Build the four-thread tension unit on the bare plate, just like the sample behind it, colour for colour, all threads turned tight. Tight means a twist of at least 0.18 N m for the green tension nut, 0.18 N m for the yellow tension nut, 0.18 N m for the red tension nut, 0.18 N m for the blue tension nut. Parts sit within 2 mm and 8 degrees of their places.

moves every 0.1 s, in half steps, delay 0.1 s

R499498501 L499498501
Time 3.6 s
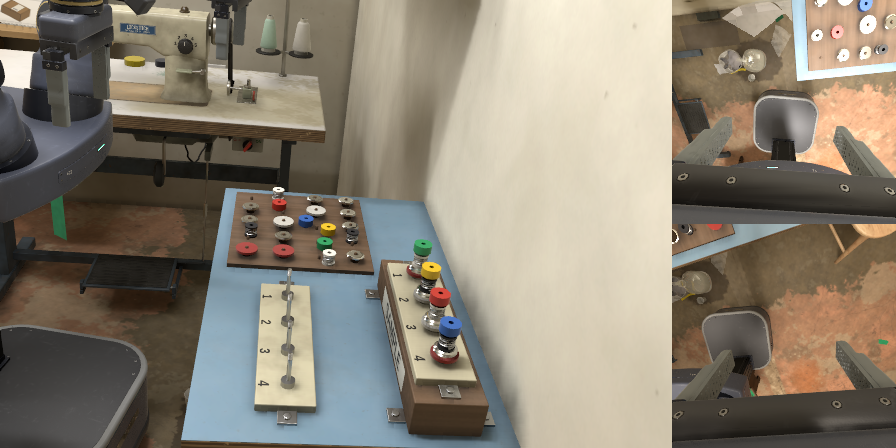C527 R424581475500600500488500401110e350510499 L459582577500600500488500401110e403512630

B503496505
B511486518
B521474534
B529464547
L501502496 B532460553
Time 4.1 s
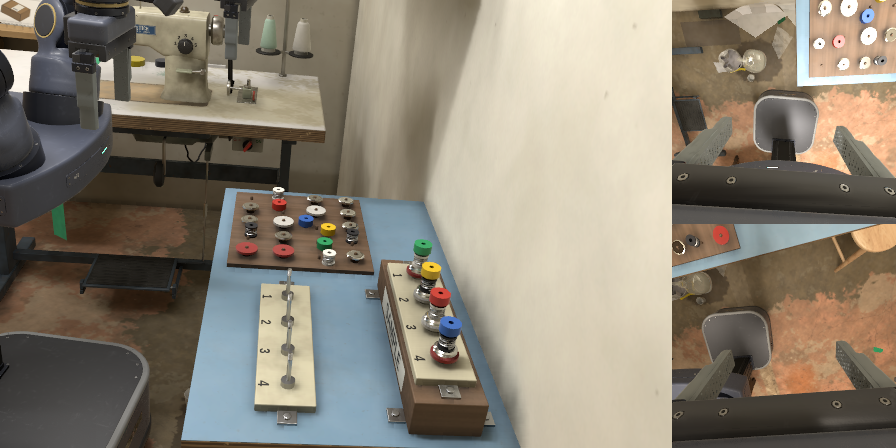C527 R436580473500600500495500400110e358510493 L464582577500600500495500400110e404512627

B531462551
B525469541
R495496506 B515481525
hold
hold
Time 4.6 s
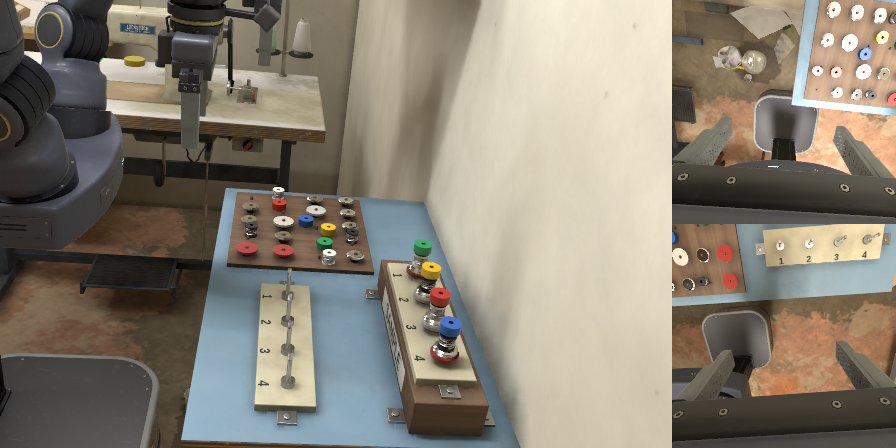C527 R462581468499600500509500400110e384510478 L475583576499600500509500400110e408512616

hold
hold
hold
hold
hold
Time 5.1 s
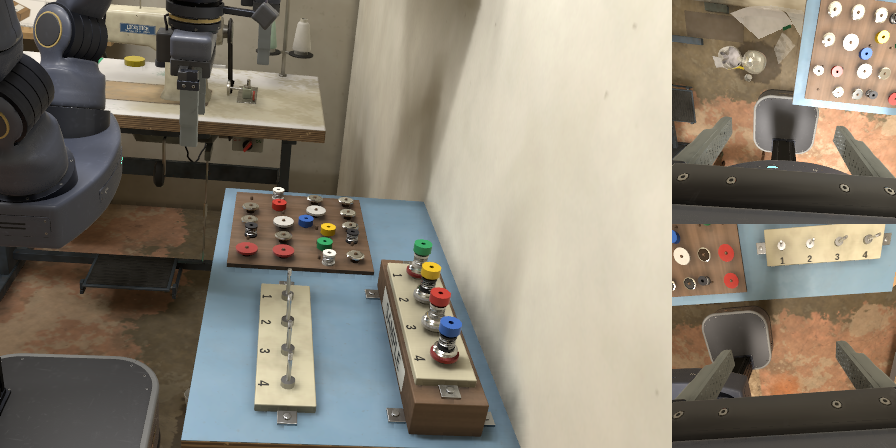C527 R462581469500600500509500400110e384510478 L474582576500600500509500400110e408512616

R503514514500500500460 L490498513
R511534527500500500460 L484500523
R518556542500500500460 L476500538
R524572553 L466500548
R527580559500502500460 L461498556
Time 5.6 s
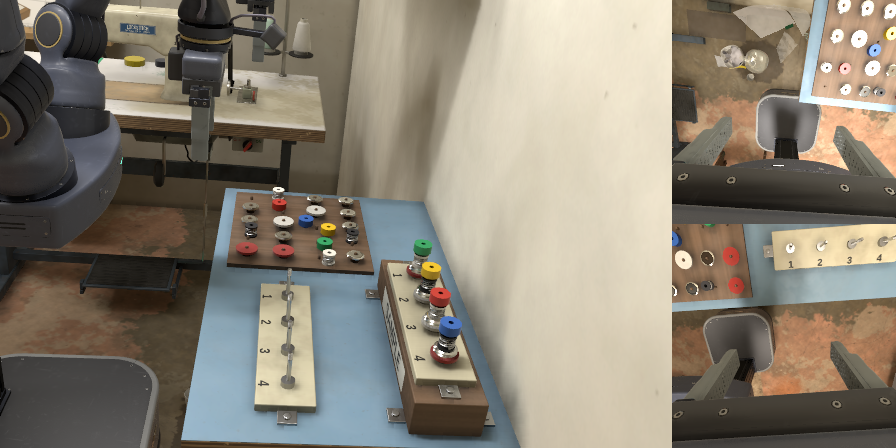C527 R465590475499600500509500400091e388510477 L471582582500600500509500400110e404511619

R527580559499502499462 L458498559
R527580559 L459498558
R527582559 L459498558
R527582556 L459500561
R524580553 L459500561
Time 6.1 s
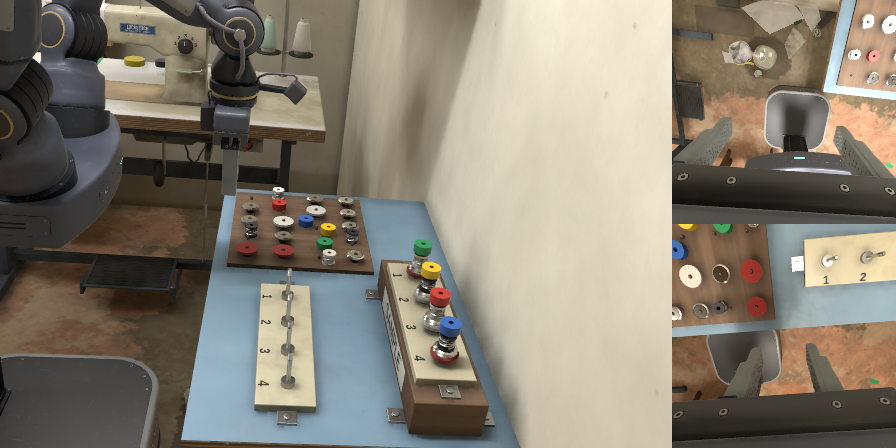C527 R473612491499600499508500400046e405513477 L460582597500600500509500400110e391509628

R520574546501502499500 L461498556
R517572538 L462498552
R514572526 L467498546
R508566518 L473498538
R502552507 L480500527
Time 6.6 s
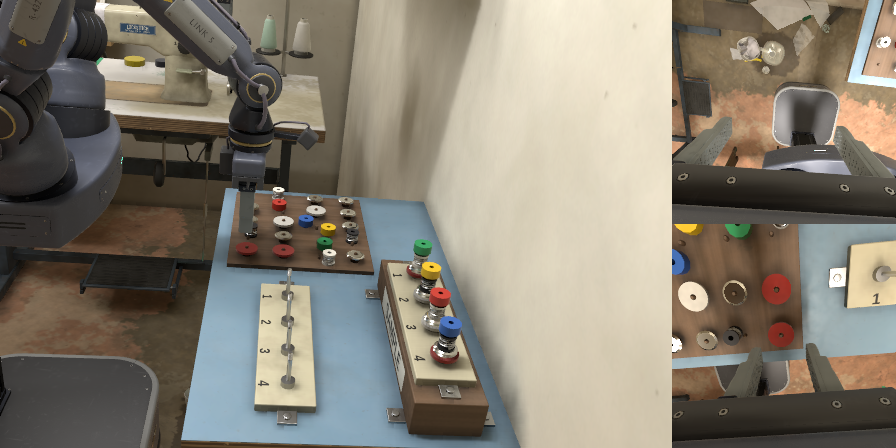C527 R478633501500600500507500400046e423519480 L451582611500600500509500400110e378510634

R499534501 L486500517
R499516499 L492498509
hold
hold
hold
hold
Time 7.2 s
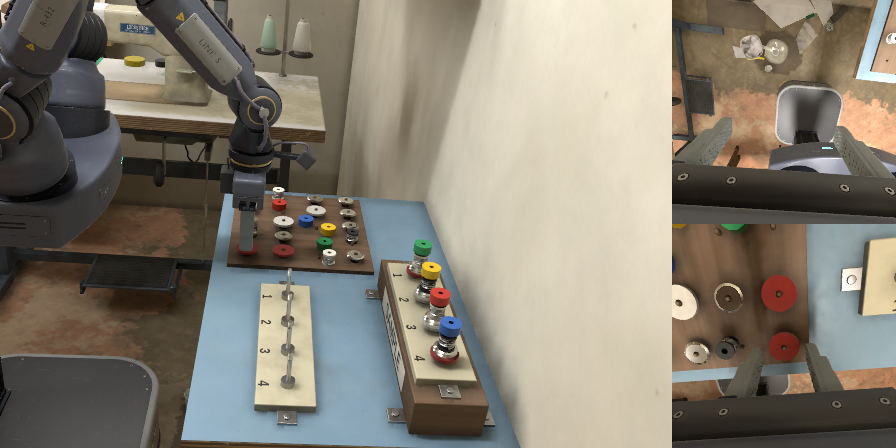C527 R478639502500600500507500400046e429522481 L449582615500600500509500400110e374510635

hold
R497498500
L496498499
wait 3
R500510500
R500520500
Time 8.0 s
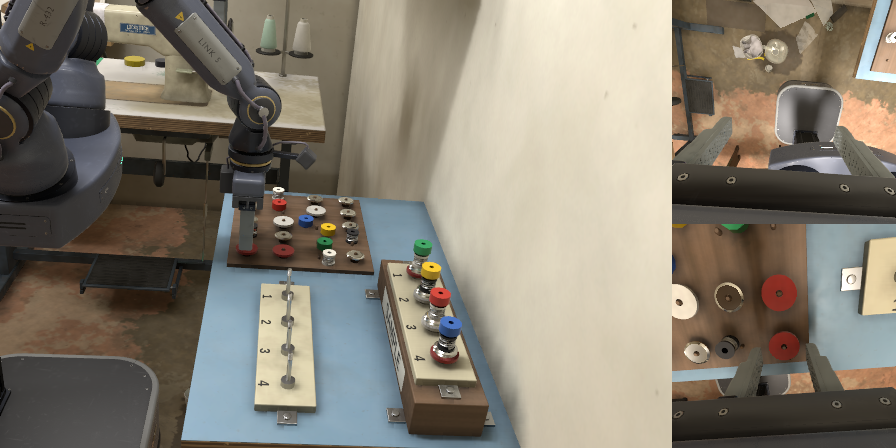C527 R478639502500600500507500400046e429522481 L449582614500600500509500400110e374510635

R499524499
R499520499
R497512500
hold
hold
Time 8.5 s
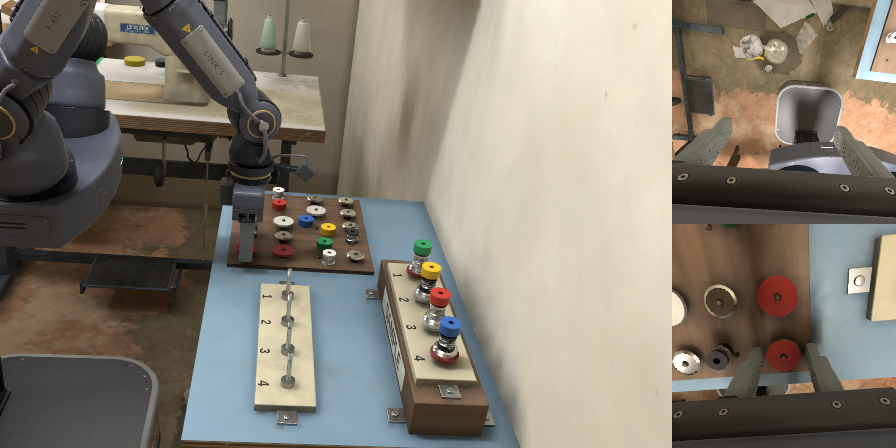C527 R478644502500600500507500400046e433525482 L449582614500600500509500400110e374510635

R500498500
R500498500500500500484
hold
hold
hold
hold
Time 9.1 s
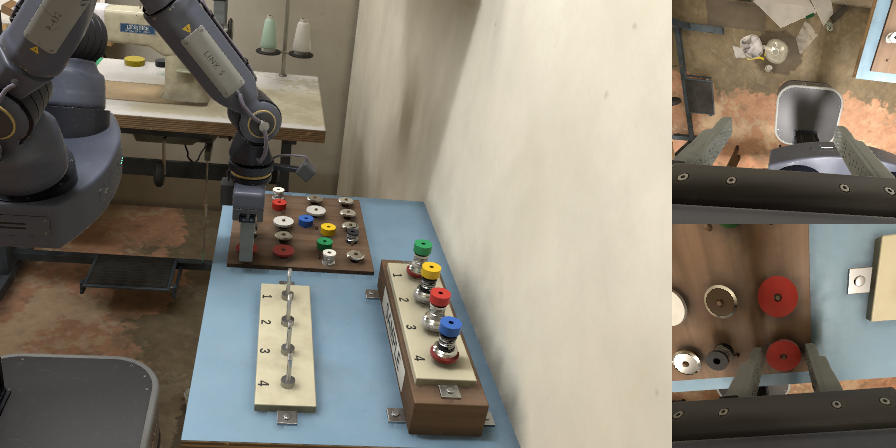C527 R478644502500600500507500400037e433525482 L449582614500600500509500400110e374510635

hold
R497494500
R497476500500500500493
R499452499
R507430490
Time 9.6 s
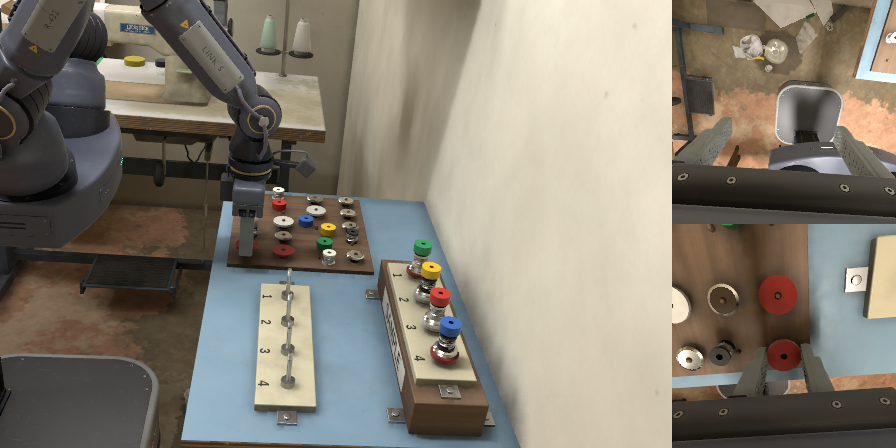C527 R478642501500600500507500400035e432524482 L449582614500600500509500400110e374510635

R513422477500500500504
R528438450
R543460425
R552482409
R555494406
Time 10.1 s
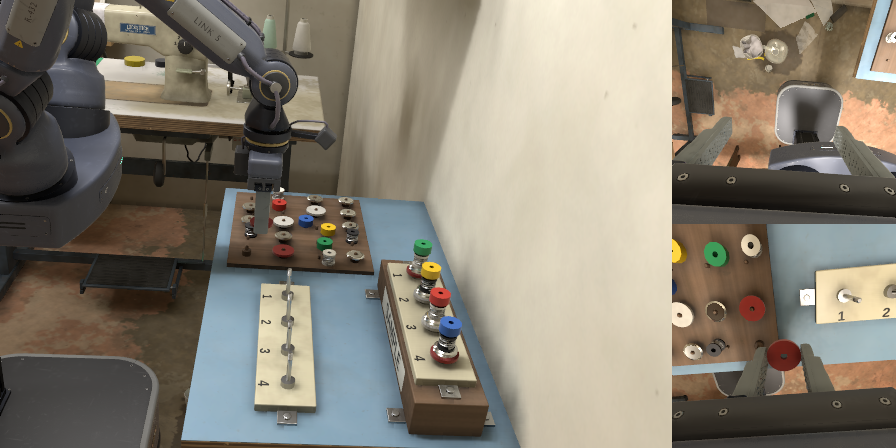C527 R486626489500600500507500400035e423520478 L449582614500600500509500400110e374510635

R550504415
R540512428499502499490
R525520453
R512522478499500499500
R503516494
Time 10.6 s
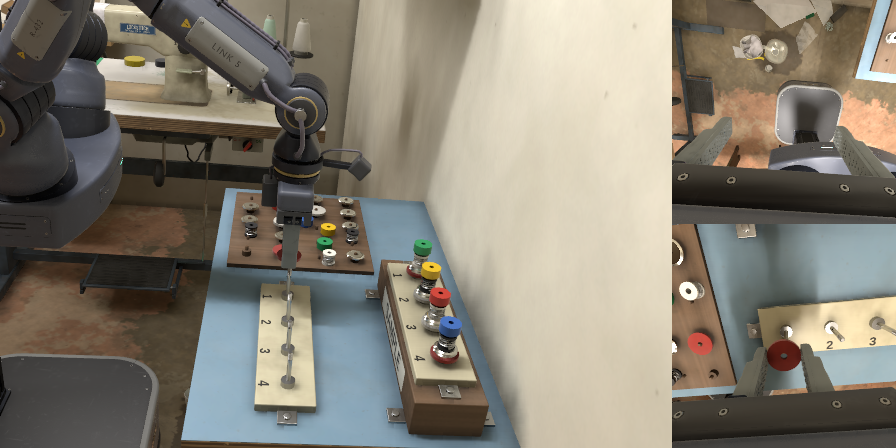C527 R497629471500600500506500400035e430527473 L449582614500600500509500400110e374510635

hold
R497498500500500500504
hold
R499498501
hold
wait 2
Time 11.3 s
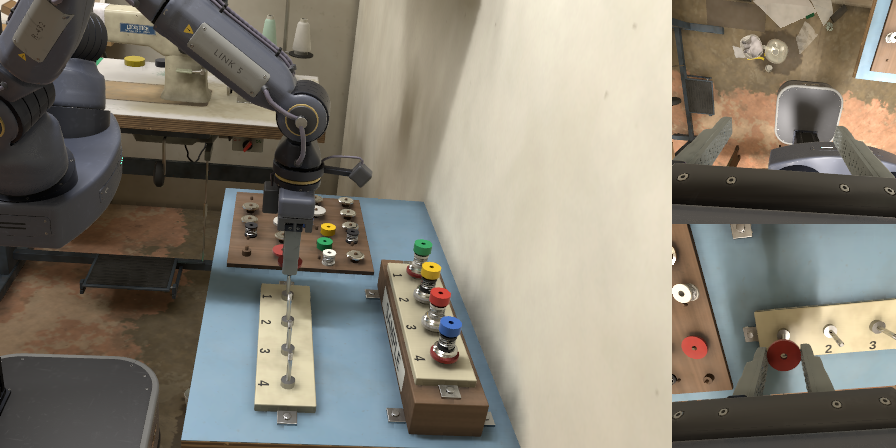C527 R497630471500600500506500400035e432528472 L449582614500600500509500400110e374510635

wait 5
R497500500
R497506500
R499510501
R500510500
R500510500
R497510500
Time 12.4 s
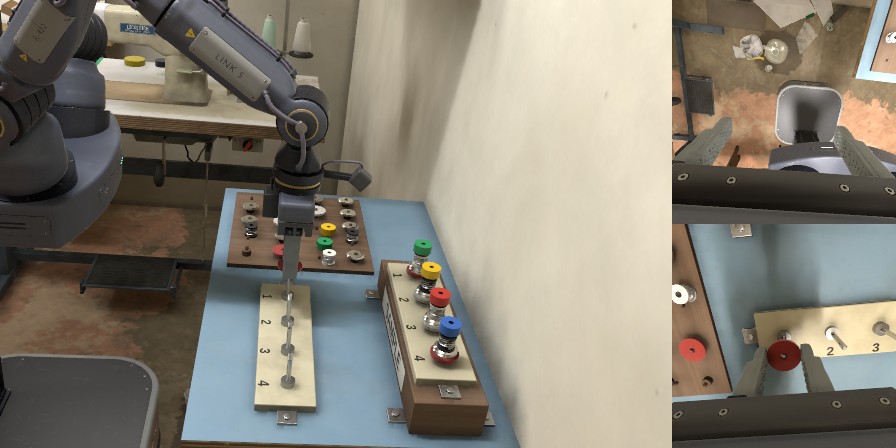C527 R497632471500600500506500400035e433529472 L449582614500600500509500400110e374510635

R497510500
R497510500
R499510501
R499510501
R497510500
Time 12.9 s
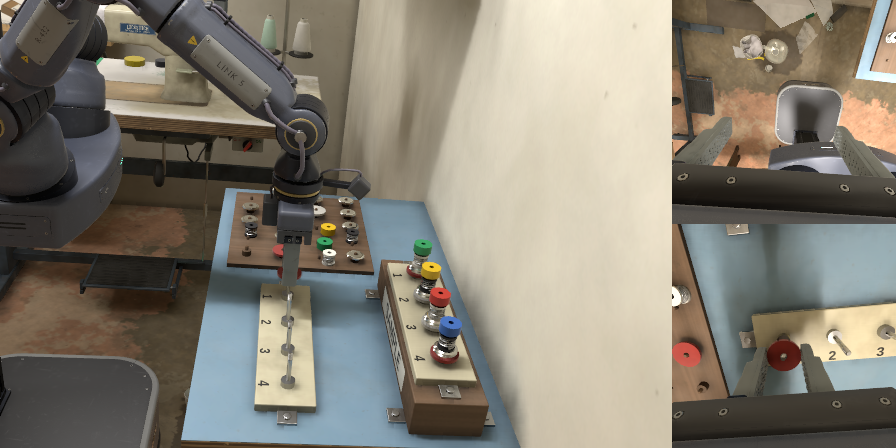C527 R497635471500600500506500400035e434530472 L449582614500600500509500400110e374510635

R497510500
R497510500
R499510501
R499510501
R497510500
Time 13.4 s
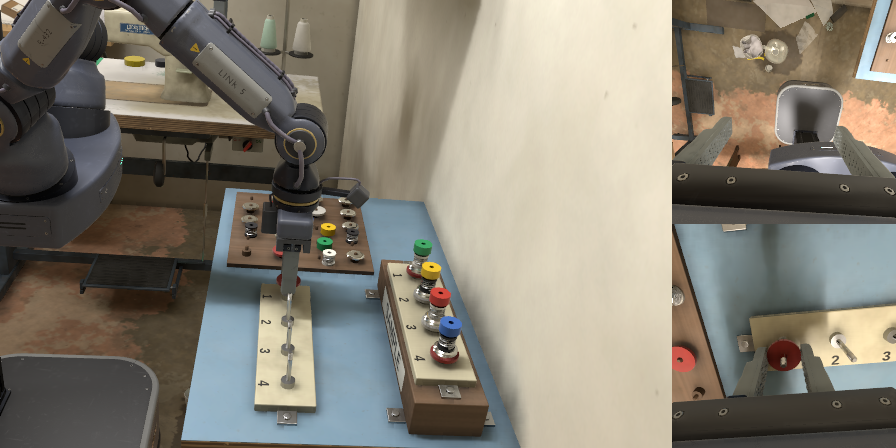C527 R497639471500600500506500400035e435532472 L449582614500600500509500400110e374510635

R497510500
R497510500
R500510500
R500510500
R499508501
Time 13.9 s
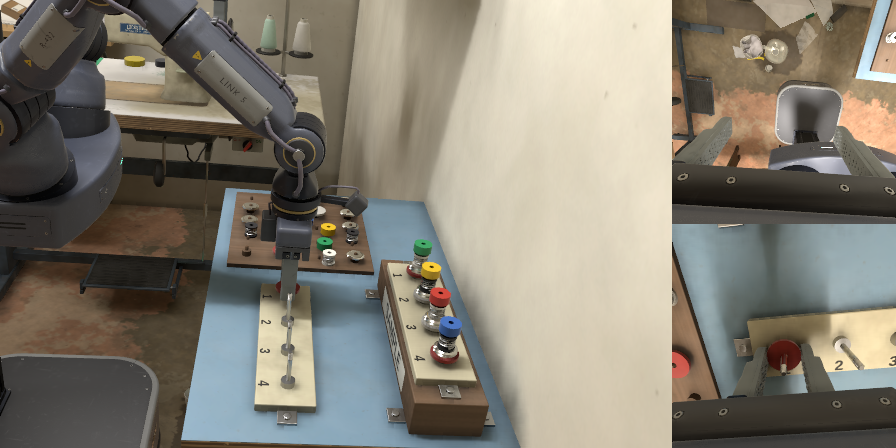C527 R497641471500600500506500400035e437533472 L449582614500600500509500400110e374510635

R497506500
hold
hold
R499498501499500499510
R499498501499500499505
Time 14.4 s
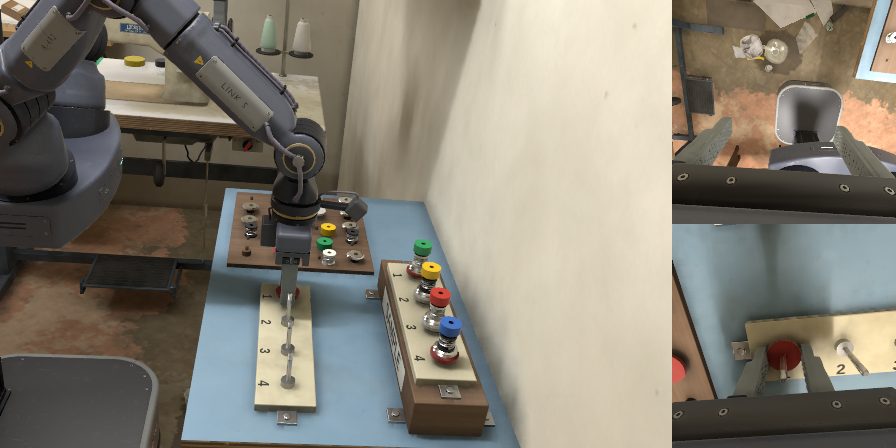C527 R497643471500600500506500400035e437534471 L449582614500600500509500400110e374510635

hold
hold
hold
hold
hold
R497484500
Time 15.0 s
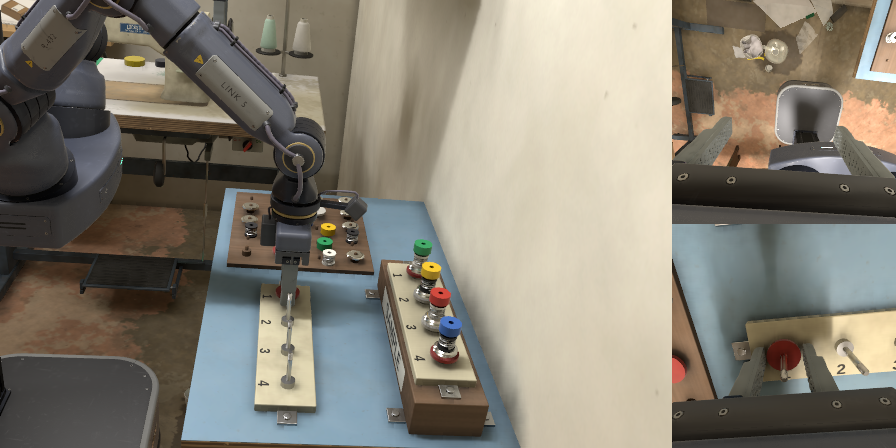C527 R497643471500600499506499400040e437533472 L449582614500600500509500400110e374510635

R497462500
R500440508
R505426518
R513434545
R524458577e506494522
